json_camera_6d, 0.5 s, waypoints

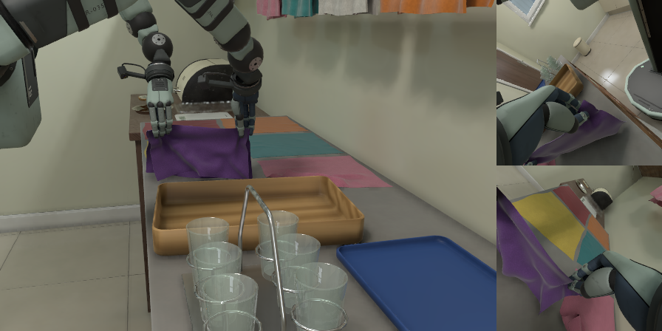R -17 -75 1056, 0 96 29, 1 -29 96, 0, tips 11 33 105, 18 40 105, 2 39 106, -9 35 101. L -201 -74 1039, 0 96 29, -20 -29 94, 0, tips 15 -39 101, 16 -51 105, 3 -37 105, -9 -35 100. Base. Camera 342, 0 -96 -29
{"right": {"position": [-0.017, -0.075, 1.056], "rotation": [-1.000, 0.000, 0.010, 0.009, -0.292, 0.956], "gripper": 0.000, "thumb": [0.011, 0.033, 0.105], "index": [0.018, 0.040, 0.105], "middle": [0.002, 0.039, 0.106], "ring": [-0.009, 0.035, 0.101]}, "left": {"position": [-0.201, -0.074, 1.039], "rotation": [-0.979, 0.062, -0.193, -0.202, -0.286, 0.937], "gripper": 0.000, "thumb": [0.015, -0.039, 0.101], "index": [0.016, -0.051, 0.105], "middle": [0.003, -0.037, 0.105], "ring": [-0.009, -0.035, 0.100]}, "base": [0.000, 0.000, 0.000]}

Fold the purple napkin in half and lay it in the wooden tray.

{"right": {"position": [-0.008, -0.110, 1.047], "rotation": [-0.990, 0.042, -0.138, -0.144, -0.288, 0.947], "gripper": 0.000, "thumb": [0.017, 0.064, 0.088], "index": [0.015, 0.022, 0.094], "middle": [0.004, 0.029, 0.100], "ring": [-0.009, 0.035, 0.100]}, "left": {"position": [-0.199, -0.104, 1.015], "rotation": [-0.979, 0.061, -0.193, -0.202, -0.285, 0.937], "gripper": 0.000, "thumb": [0.016, -0.056, 0.091], "index": [0.017, -0.036, 0.099], "middle": [0.005, -0.029, 0.100], "ring": [-0.009, -0.035, 0.100]}, "base": [0.000, 0.000, 0.000]}
